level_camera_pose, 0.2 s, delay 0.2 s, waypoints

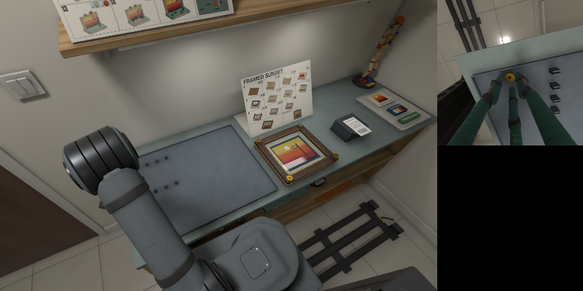R -267 771 292, 0 100 0, -83 0 56, 33. Base. Head -26 50. Camera 823, 0 77 64, 100 0 0
R433693323500600500417500556033 B500500500 E500500

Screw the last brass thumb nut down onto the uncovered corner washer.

R434699323499600500418500558033 B500499500 E504501
